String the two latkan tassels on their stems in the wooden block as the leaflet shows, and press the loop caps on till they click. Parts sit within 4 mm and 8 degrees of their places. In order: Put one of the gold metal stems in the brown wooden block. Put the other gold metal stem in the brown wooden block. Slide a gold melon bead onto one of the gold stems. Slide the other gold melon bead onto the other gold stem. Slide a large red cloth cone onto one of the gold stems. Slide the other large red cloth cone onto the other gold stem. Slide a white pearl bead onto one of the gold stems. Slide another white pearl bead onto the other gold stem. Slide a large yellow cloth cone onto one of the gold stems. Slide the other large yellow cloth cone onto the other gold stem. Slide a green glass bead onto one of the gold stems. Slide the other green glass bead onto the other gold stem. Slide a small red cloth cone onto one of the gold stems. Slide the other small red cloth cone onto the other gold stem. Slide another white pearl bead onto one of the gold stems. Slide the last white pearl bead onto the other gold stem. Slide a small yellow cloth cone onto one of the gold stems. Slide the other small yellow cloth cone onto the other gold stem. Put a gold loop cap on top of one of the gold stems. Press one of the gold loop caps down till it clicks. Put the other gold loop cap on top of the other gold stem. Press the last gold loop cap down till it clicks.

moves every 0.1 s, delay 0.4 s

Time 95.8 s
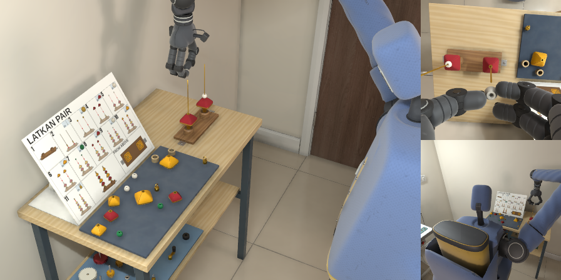C537 R481731650500600500454500411009t500483658i515515661m485513660e591627664

R504508498
R504511498
R502511499
R501509499
R501507499
R501505498
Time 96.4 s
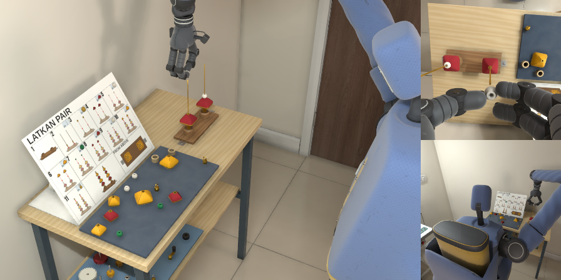C537 R482732649500600500454500411009t500483658i515515661m485513660e591628664

R501507498
R500514499
R500524499e494512507
R500531499e493515508
R500534498e492518510
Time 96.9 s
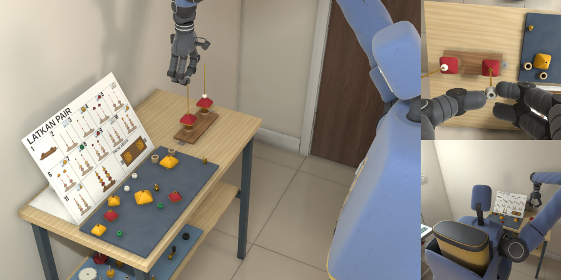C537 R482738649500600500454500411009t500483658i515515661m485513660e591631667

R501534498
R501530499
R501521499
R501512499t500501500e496515509
R501505498i500499500e498512507
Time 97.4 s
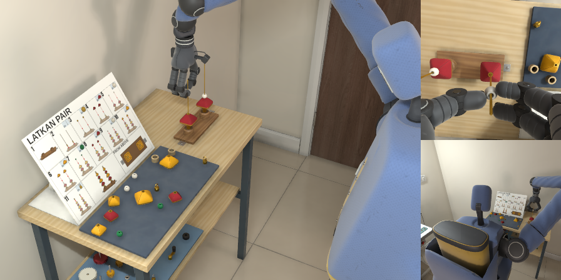C537 R482751649500600500454500411009t500483658i515515661m485513660e588637670

Rt500499500i500501500m500501500e498507504
Rt500498500i500502500m500503500
Rt500496500i500504500m500504500
R500498499t500496500i500504500m500505500
Rm500504500
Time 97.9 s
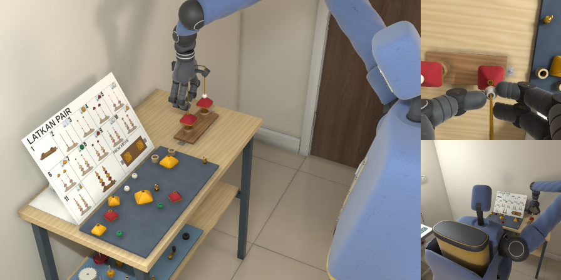C537 R482762649500600500454500411009t500483659i515515661m485513660e586644674

Ri500502499m500503500
hold
hold
hold
hold
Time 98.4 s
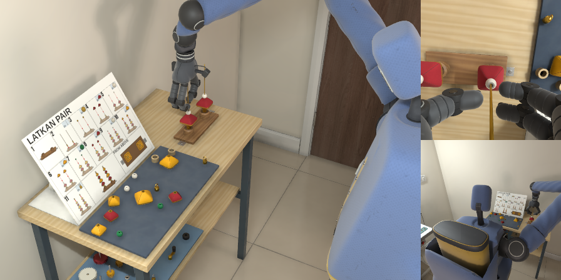C537 R482762649500600500454500411018t500478659i515520661m485518660e586644674

R504494497t500492500i500508500m500508500
R509490495t500486501i500514500m500514500
R521488489i500512500
R530490481500499500500
R529494469500496500500t500498500e514495504
R520499458500493500500e501494496
R499506452500490499500t500500499e480498487
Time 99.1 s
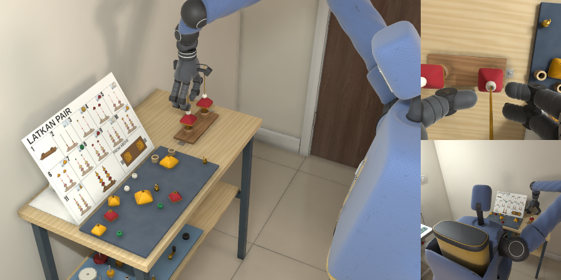C537 R485760648500600500454500411039t500468659i515530660m485529660e588643675

R481511451500487499500e463502480
R471514451500486499500e456504476
R471513451499486500500e458504475
R473513451499486501500e460506474
R473512450499485501500e460507472
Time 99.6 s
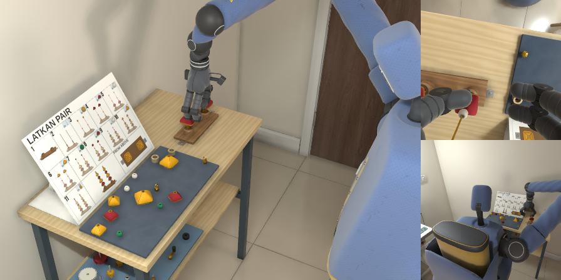C537 R492760629500600501465500406047t500464659i515534660m485534660e590640674

R472512451500486501500e460508470
R471513451500486501500e460508467
R471513451500486501500e461509466
R472513451499486501500e463510465
R472512452499486501500
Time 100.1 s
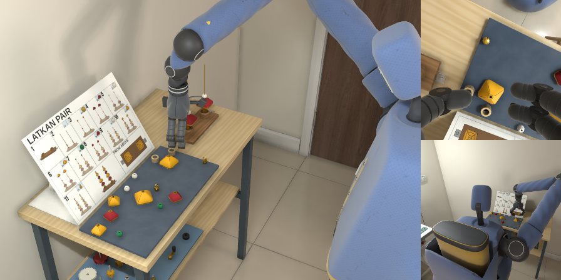C537 R477768604500600500491500400047t500464659i515534660m485534660e568641659

R473512453500486501500
R475511457500487501500
R478510462500489501500e475510467
R485507473500493501500e484506476
R491503483500495501500
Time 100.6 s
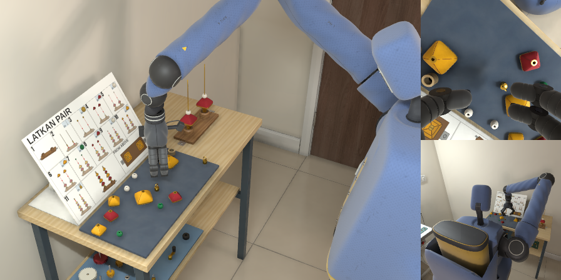C537 R461775579501600500517500401047t500464659i515534660m485534660e547645639

R497500492
hold
R500499499
hold
hold
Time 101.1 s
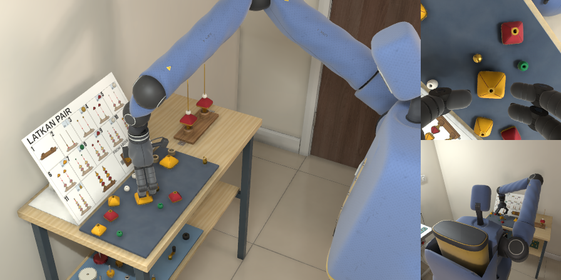C537 R452780564500600501532500405047t500464659i515534660m485534660e536648624

hold
R501502499
R501506500
R500513500
R500518499
R500519498
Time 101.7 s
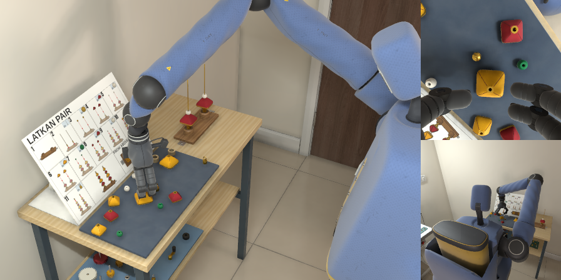C537 R452780564500600500532500405047t500464659i515534660m485534660e535648624

R501517499
R501511499
R501507499
R500503499
hold
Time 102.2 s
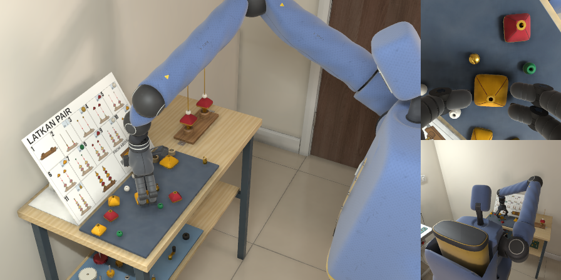C537 R452788564500600500532500405047t500464659i515534660m485534660e533653624

hold
Rt500504500i500496500m500496500
Ri500495500m500495500
Rt500504500i500495500
Rt500501500i500499500m500500501
Rt500503498i500499499m500499499
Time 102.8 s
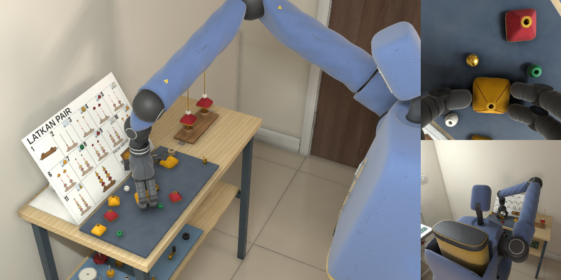C537 R452791564500600500532500405047t500464659i515534660m485534660e532656625

Rt500505498i500498499m500498499
hold
Ri500497499m500497499
Rm500496499
Rt500505498i500496499
hold
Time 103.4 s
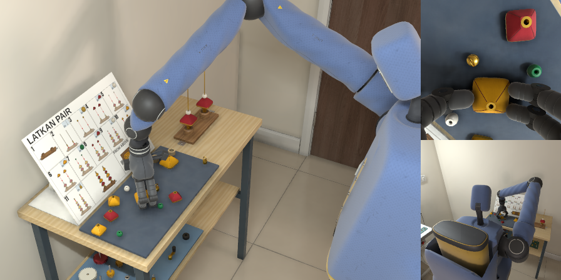C537 R452791564500600500532500405041t500467659i515531660m485531660e532656625

hold
R501495499
R501490499
R502481502e506489499
R503474506500501500500e510485503
R507469518500504500500e516484513
R511468531500507500500e521484522
R513467539500509499500e526484527
R514467540500509499500e527484526
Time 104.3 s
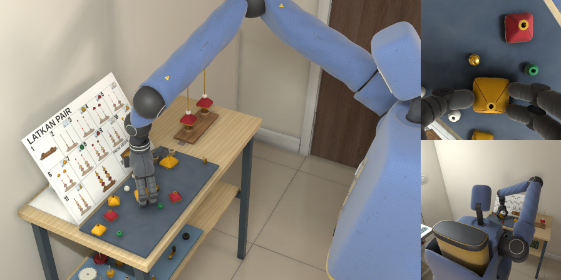C537 R452788565500600500532500405041t500467659i515531660m485531660e533653625

R514468540500509499500e527486525
R514467540500509499500e528485524
R515467540501509499500
R514467540501509500500
R514468539500509500500
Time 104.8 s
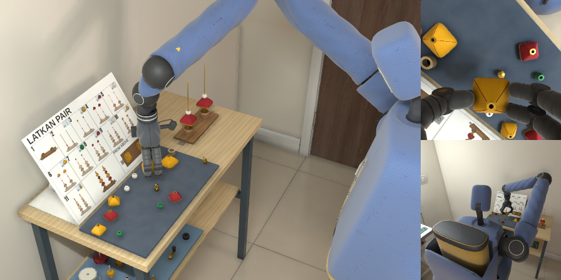C537 R457773578500600500522500402041t500467659i515531660m485531660e546643636

R514468540500509499500e528488516
R514468540501508499500e527486512
R514467540501508499500e526487512
R514467540501509499500e526489512
R515468541501509499500e525490510
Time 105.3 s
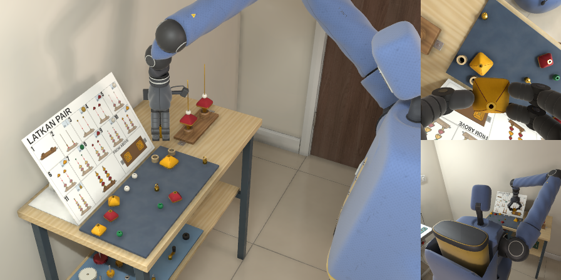C537 R465754602499600499504499400041t500467659i515531660m485531660e563635649

R515471542501509499500e525492511
R515474543501509500500e523494511
R516481547501510499500e522498513
R517487547500510499500e520501514
R518495549500509499500e519504516
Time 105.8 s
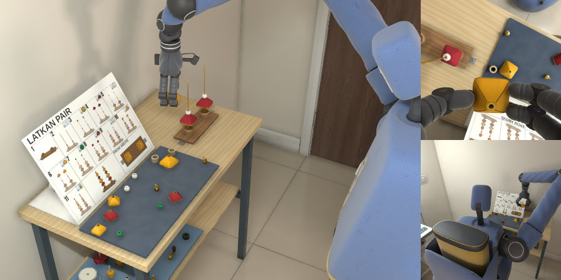C537 R473737625500600500488500401041t500467659i515531660m485531660e579628656

R517501549501509500500e518507517
R517505549501509500500e516509518
R517506548501509499500e514510517
R516505543501508499500e512510515
R513505535501506500500e510509512
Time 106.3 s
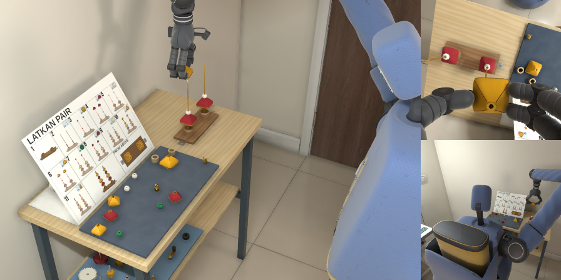C537 R482729650500600499471499404041t500467659i515531660m485531660e593627664

R509502524501504500500
R506501515501503500500
hold
R501499501
R500498499501500500500
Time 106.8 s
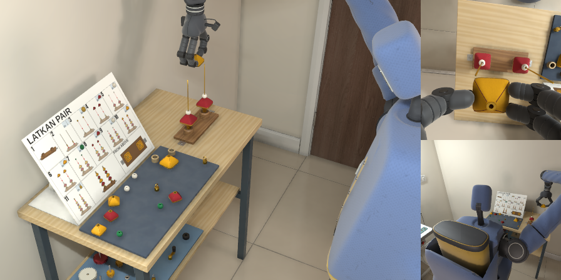C537 R490732674500600499457499410041t500467659i515531660m485531660e601631672

hold
R502498498
R506499496
R510500493
R513501492500501500500
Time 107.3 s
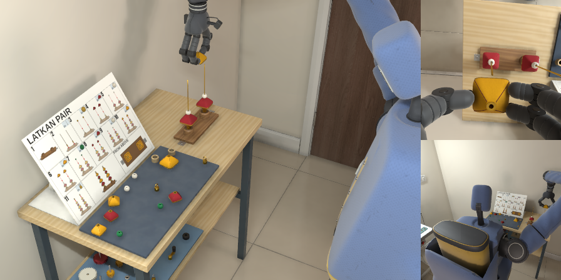C537 R492733678500600500455500411041t500467659i515531660m485531660e603632673

R514502491
R509503494
R504504497
R500506498
R500509499
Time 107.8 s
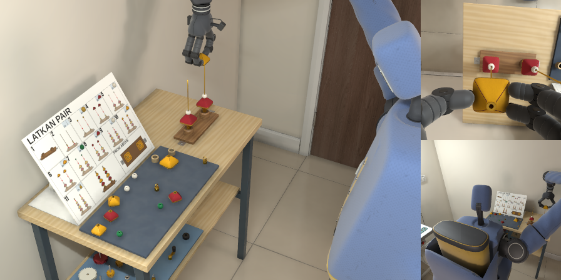C537 R495734677500600500454500411041t500467659i515531660m485531660e606632675

R501517499e496509505
R501525498e495512507
R500532498e494517511
R500536499e494520513
R501536499e494520512
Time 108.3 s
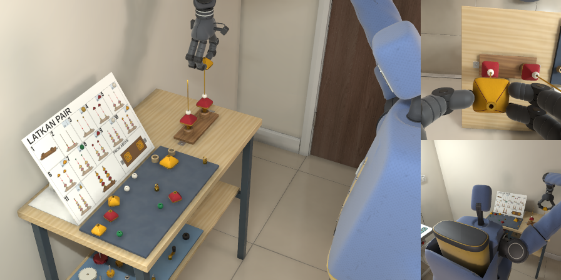C537 R497737675500600500454500411041t500467659i515531660m485531660e608634677

R501532499
R500522499
R501513498t500504499i500497499m500497499e498517510
R501505498t500501500i500499500m500499500
Rt500499500i500501500m500501500
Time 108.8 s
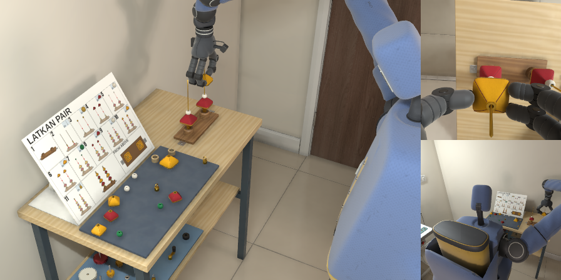C537 R498755675500600500454500411041t500467659i515531660m485531660e605641681

Rt500498500i500502500m500502500
Rt500496500i500504501m500504501
Rt500496502i500504502m500504502
hold
hold
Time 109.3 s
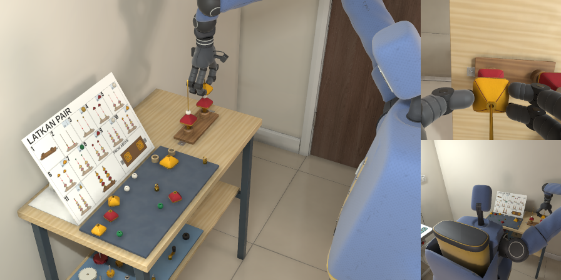C537 R498762675500600500454500411041t500467659i515531660m485531660e604647685

hold
hold
R501494499
R502488498t500502498i500499498m500499498
R510483494t500503498i500499500m500499500
R519481488t500501499i500501500m500501500
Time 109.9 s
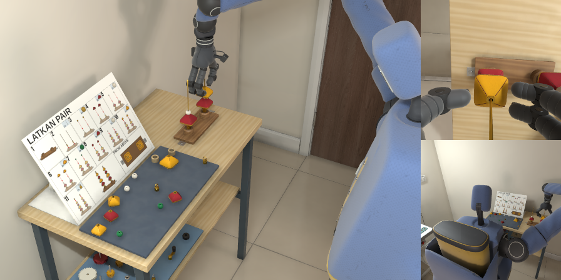C537 R498762675500600500454500411050t500462661i515535662m485535662e604647685

R529484479t500502499i500499500m500499500
R531489470t500503499i500497499m500497499e522495504
R512494461500501499500t500504499m500496499e501495497
R489498455500502499500e477495490
R474505454499503499500t500498500i500501499m500501499e463498486
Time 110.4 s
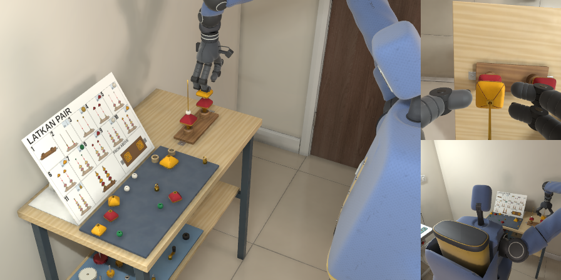C537 R503756672499600500454500411048t500464659i515535662m485535662e609645685

R470507456499503500500e462501486
R472512458499502500500e461505487
R472515457500502500500i500501500e460507487
R474518459500502500500e460510487
R473521459499502501500t500499500e460512486
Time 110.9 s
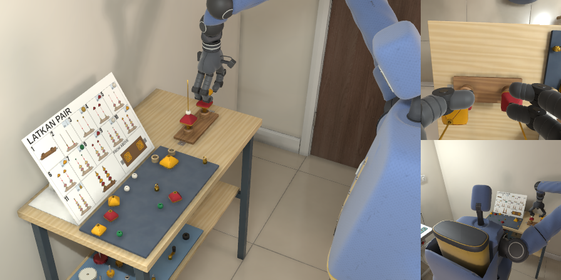C537 R503755653500600501451501413042t500468658i515532661m485532660e606641682

R473522461499502501500
R474521461500503501500
R474522459500503501500
R474521461e463515481
R477519466499502501500e468513482
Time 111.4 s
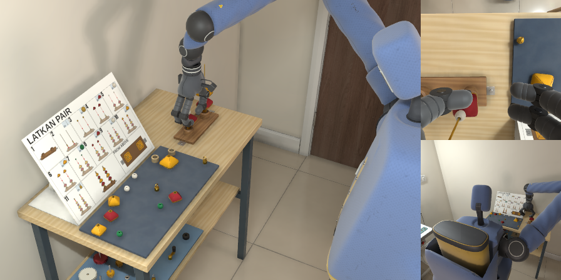C537 R487766630501600500447501415046t500465658i515534660m485534660e584644673

R482515471
R487510480500501501500
R492506487
hold
hold
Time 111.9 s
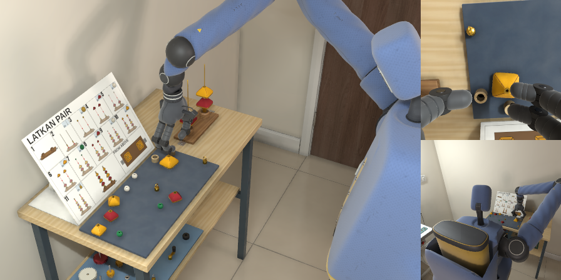C537 R473777611501600500444500417047t500464658i515534660m485534660e564650663

hold
hold
hold
hold
hold
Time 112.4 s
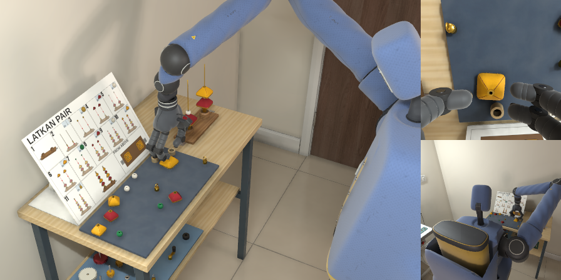C537 R470780606500600500443500418047t500464658i515534660m485534660e558653660

R500502499
R500507499
R501513499
R501517499
R500518499
R500516499e494510501
R501512499
R501506499
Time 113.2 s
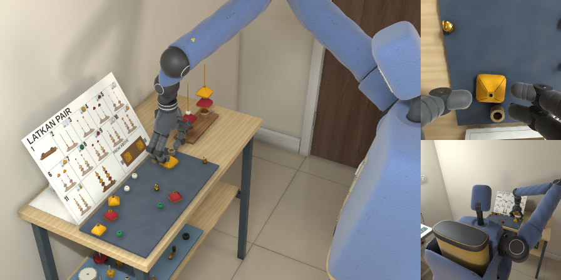C537 R470783606500600500443500418047t500464658i515534660m485534660e557655660

R501503499
R500500499
hold
Rt500503500i500496500m500496500
Rt500504500i500495500m500495500
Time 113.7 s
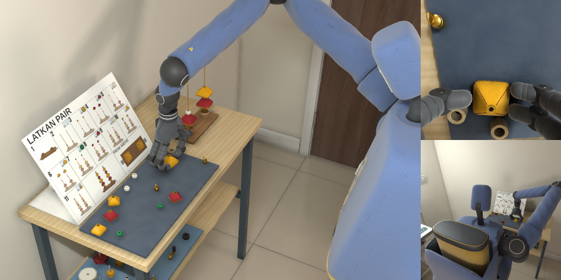C537 R470791606500600500443500418047t500464658i515534660m485534660e555659661

Ri500495500
Rt500501500i500499500m500500501
Rt500503499i500499499m500499499
Rt500505499i500497499m500497499
Rt500506498
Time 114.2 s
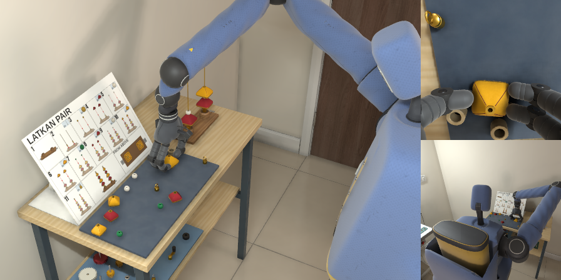C537 R470791606500600500443500418042t500466659i515531660m485531660e555659661

Ri500496499m500496499
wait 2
R500495499
R500490499
R501481499
R501473499500499500500
R501461500500498500500e510479495
R501454502e513474494
R502449506500498500500e516474495
R503449512500498499500e519476498
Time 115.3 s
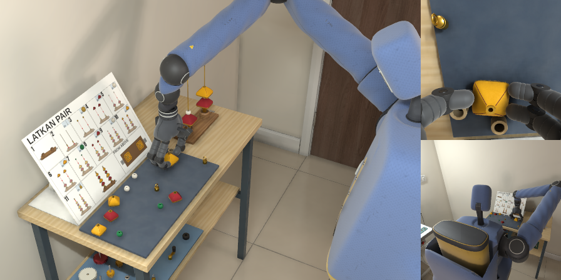C537 R470788607500600500443500418041t500467659i515531660m485531660e556658661

R504450519500498499500e521477499
R505452524500498499500e522478501
R506456528500498500500e522481502
R506458532501498500500
R507461534501497499500
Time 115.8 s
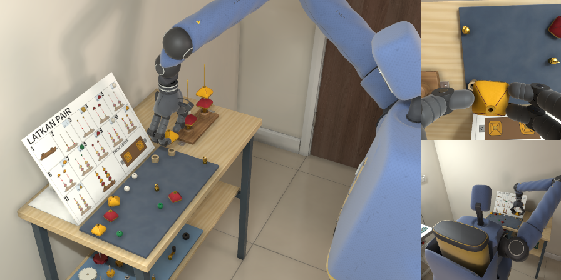C537 R471764610499600500446500416041t500467659i515531660m485531660e565644659

R508464536501497499500
R508469540e520488504
R509477543500498500500e518491505
R509488541500497500500
R507497536501498500500
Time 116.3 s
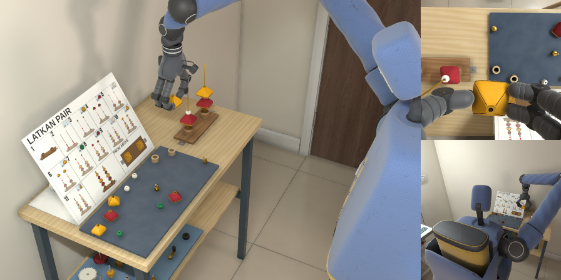C537 R474741626500600500450500413041t500467659i515531660m485531660e578633660

R505502524
R503503513501499499500
R502501504
R501499500501500500500
hold
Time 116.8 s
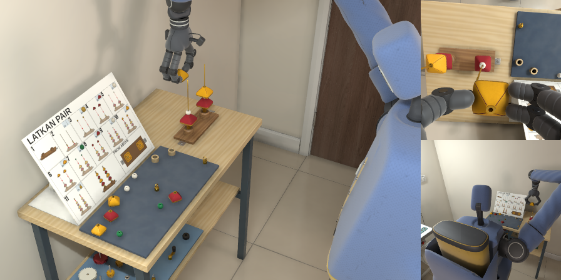C537 R478732647499600499454499411041t500467659i515531660m485531660e588630664

hold
R505499496
R510500493500499500500
R513501492
R513502492500498500500
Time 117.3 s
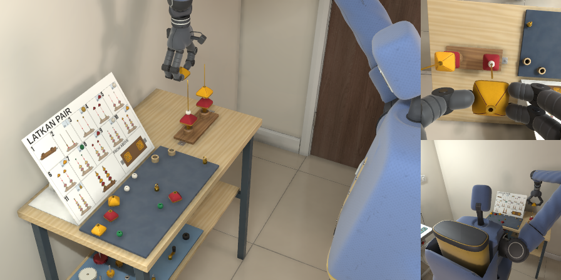C537 R479733651500600500454500411041t500467659i515531660m485531660e589631665

R509504494e504501503
R504505496
R501506498
R500509498
R500517499
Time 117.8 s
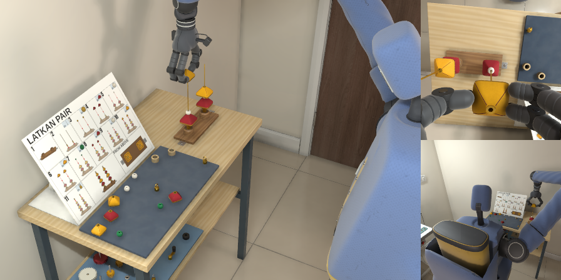C537 R484734649500600500456500410041t500467659i515531660m485531660e593631668

R500525499
R501533499
R501536499e492519511
R501535499e492518509
R500531498e492517508
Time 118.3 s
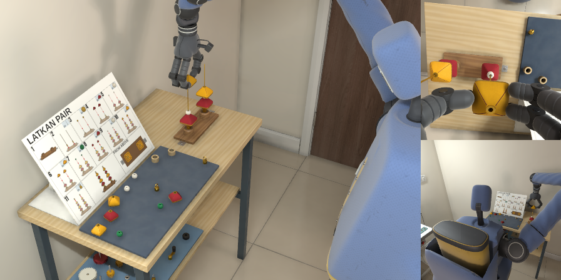C537 R484740648500600500456500410041t500467659i515531660m485531660e592633669

R500523498
R501513499t500504499i500497499m500497499
R501505499t500501500i500499500m500499500
Rt500499500i500501500m500501500
Rt500498500i500503500m500502500
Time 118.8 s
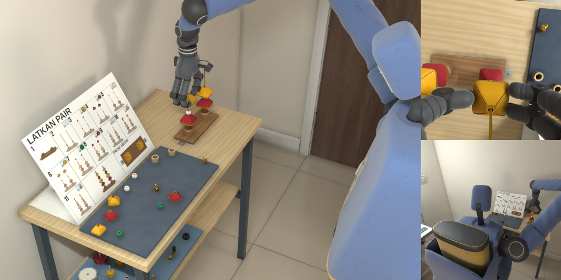C537 R484759648501600500456500410041t500467659i515531660m485531660e588642674

Rt500496500i500504500m500504500
Rt500496502i500504502m500504502
R501499499i500502501
Rt500499501i500501501
hold
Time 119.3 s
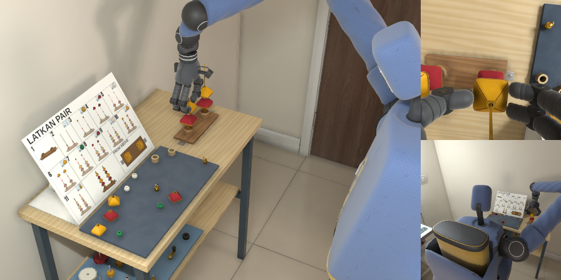C537 R484762648500600500456500410043t500466659i515532660m485532660e587644675

hold
R500493499
R501487498t500505498i500496498m500496498
R510482494t500513498i500488498m500488498
R520482488
R528486477t500507499i500488499m500488499e518491503
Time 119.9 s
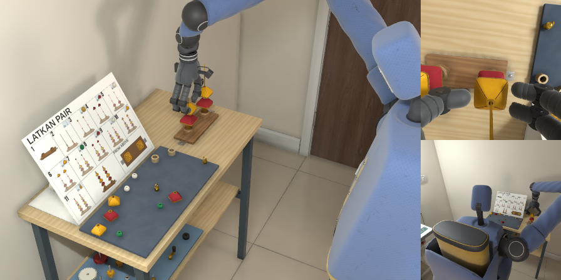C537 R485763648500600500456500410050t500463660i515535662m485536662e588644675

R529494466t500503500i500495500m500495500e513493502
R511502456i500496500m500495500e492498495
R490508452500501499500e471503487
R477512450t500503500i500498500m500498500e460505480
R474511451t500500499i500499500e460506479
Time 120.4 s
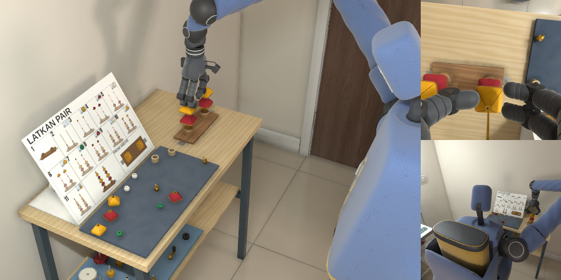C537 R492756644500600500456500410026t500475658i515524660m485524660e594640675

R475511451t500502498i500498499m500498499e460507478
R476510451t500500499i500499500m500499500e462507478
R476511451t500502499m500498499e462509476
R475511451t500500501m500501500e462510474
R475511452t500502501i500501500e463511473
